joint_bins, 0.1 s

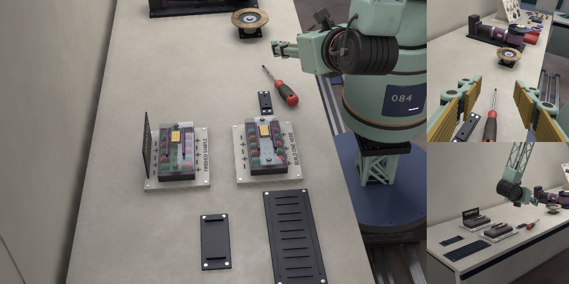R joints 28 31 128 -41 79 -16, 265 -368 178, -84 -29 -46, -32 95 0, 60. Torso joints 39. Camera 1418 -556 933, -74 -1 -68, 4 100 -6

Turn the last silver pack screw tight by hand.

done
